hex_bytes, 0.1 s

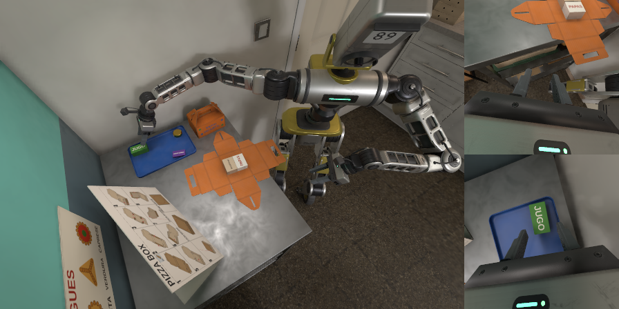R -457 760 616, -44 87 -21, -43 0 91, 58. L 302 770 401, -72 69 6, 8 0 100, 40. Base. Camera 1696, -3 83 56, 100 4 0

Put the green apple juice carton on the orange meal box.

8007EB8B58118017E1781800800800800800800A36800800800
